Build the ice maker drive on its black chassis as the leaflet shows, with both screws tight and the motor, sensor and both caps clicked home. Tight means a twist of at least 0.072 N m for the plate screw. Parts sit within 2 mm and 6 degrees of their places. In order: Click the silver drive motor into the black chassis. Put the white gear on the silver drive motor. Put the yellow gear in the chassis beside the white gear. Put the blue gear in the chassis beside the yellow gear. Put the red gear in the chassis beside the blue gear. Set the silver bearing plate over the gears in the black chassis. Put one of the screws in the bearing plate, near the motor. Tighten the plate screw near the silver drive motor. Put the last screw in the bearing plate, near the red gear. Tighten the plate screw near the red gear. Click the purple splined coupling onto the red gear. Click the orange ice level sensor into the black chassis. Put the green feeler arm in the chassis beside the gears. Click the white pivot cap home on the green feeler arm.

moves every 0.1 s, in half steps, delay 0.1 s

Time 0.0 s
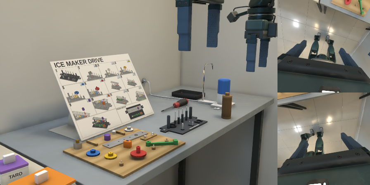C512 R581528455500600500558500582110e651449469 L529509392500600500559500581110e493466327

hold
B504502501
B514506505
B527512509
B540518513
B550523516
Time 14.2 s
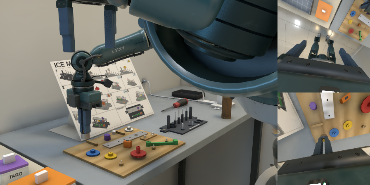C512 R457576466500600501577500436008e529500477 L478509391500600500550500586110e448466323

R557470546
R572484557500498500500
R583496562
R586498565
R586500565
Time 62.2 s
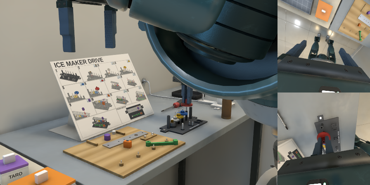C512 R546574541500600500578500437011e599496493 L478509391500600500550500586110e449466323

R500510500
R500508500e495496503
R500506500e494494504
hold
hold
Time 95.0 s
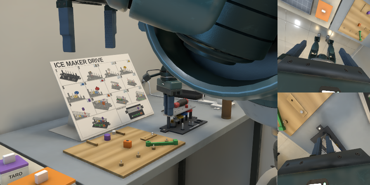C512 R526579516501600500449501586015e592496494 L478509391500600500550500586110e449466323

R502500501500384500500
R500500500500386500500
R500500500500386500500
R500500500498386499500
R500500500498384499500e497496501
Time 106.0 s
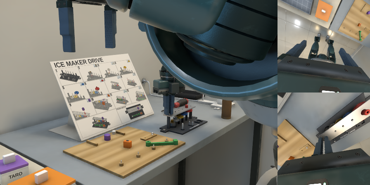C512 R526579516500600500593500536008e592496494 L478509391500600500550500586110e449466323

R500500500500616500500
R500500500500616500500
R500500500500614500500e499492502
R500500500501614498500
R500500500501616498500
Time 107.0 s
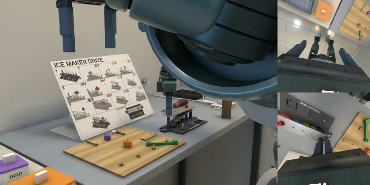C512 R526579516501600500487500401008e592496494 L478509391500600500550500586110e449466323

R500500500500614500500e495494503
R500500500500616500500
R500500500500618500500
R500500500500616500500
R500500500500616500500
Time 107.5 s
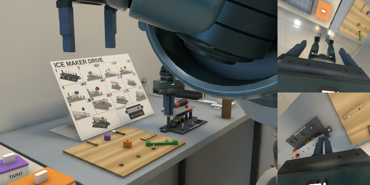C512 R526579516501600500408501460008e592496494 L478509391500600500550500586110e449466323

R500500500501616498500
R500500500501614498500
R500500500501616498500e497496501
R500500500500616500500
R500500500500616500500
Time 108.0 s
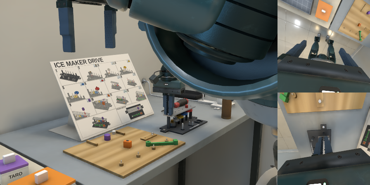C512 R526579516501600499418501558008e592496494 L478509391500600500550500586110e449466323

R500500500501616498500
R500500500501608498500
R500500500500568500500
R500500500500528500500
hold
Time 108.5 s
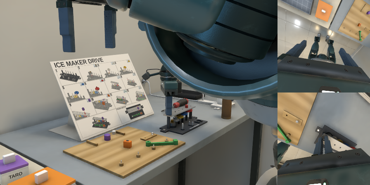C512 R526579516501600499495501600008e592496494 L478509391500600500550500586110e449466323

hold
R500500500500500500510
R500500500500500500507
hold
hold
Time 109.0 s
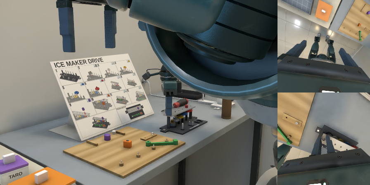C512 R526579516501600499498501600015e592496494 L478509391500600500550500586110e449466323

R500500500500492500500
R500500500500454500500
R500500500500412500500e497496501
R500500500500390500500
R500498500499386502500
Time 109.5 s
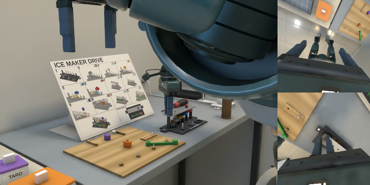C512 R526579516501600500467501594015e592496494 L478509391500600500550500586110e449466323

R502500501500384500500
R500500500500386500500
R498500499500384500500e495494503
R500500500500384500500
R500500500500384500500
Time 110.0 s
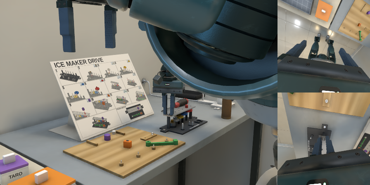C512 R526579516501600500402501521015e592496494 L478509391500600500550500586110e449466323

R502502501500386500500
R500500500500384500500
R500500500500384500500
R500500500498384499500
R500500500498384499500e497498501
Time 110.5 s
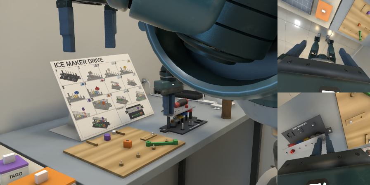C512 R526579516501600501431501427015e592496494 L478509391500600500550500586110e449466323

R500500500500384500500
R500500500499384502500
R500500500500384500500
R499500502500386500500e497498501
R500500500500384500500
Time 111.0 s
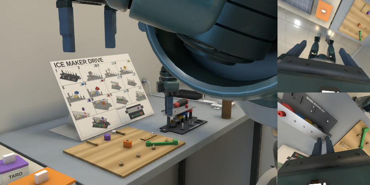C512 R526579516501600501527500404015e592496494 L478509391500600500550500586110e449466323

R500498500498384499500
R500500500498384499500
R500500500500386500500e497498501
R500500500499384502500
R500500500499386502500
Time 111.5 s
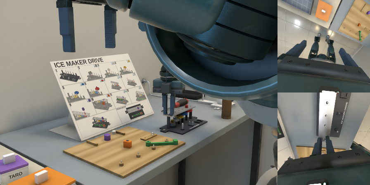C512 R526579516501600500597499474015e592496494 L478509391500600500550500586110e449466323

R500502500500386500500
R500500500500384500500
R500498500500384500500e495496503
R502500501500392500500
R498500499500430500500
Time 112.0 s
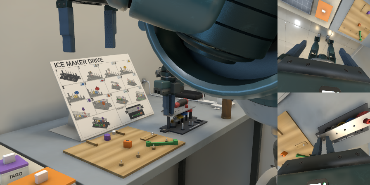C512 R526579516500600500573500569015e592496494 L478509391500600500550500586110e449466323

R500500500500472500500
hold
R500500500500500500485
hold
hold
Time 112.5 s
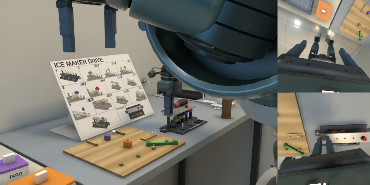C512 R526579516500600500547500588011e592496494 L478509391500600500550500586110e449466323

hold
R500500500500508500500
R500500500501546498500
R500500500501588498500
R500500500500610500500
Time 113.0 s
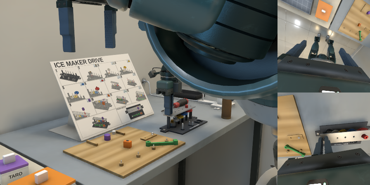C512 R526579516500600500558500581008e592496494 L478509391500600500550500586110e449466323

R500500500500614500500
R500500500500616500500e502496501
R500500500500616500500
R500500500500616500500
R500500500500616500500
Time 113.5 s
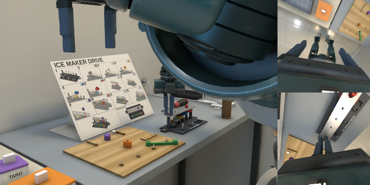C512 R526579516501600500600499495008e592496494 L478509391500600500550500586110e449466323

R500500500502616501500
R500500500503614499500e497494501
R500500500500614500500
R500500500500616500500
R500500500500616500500
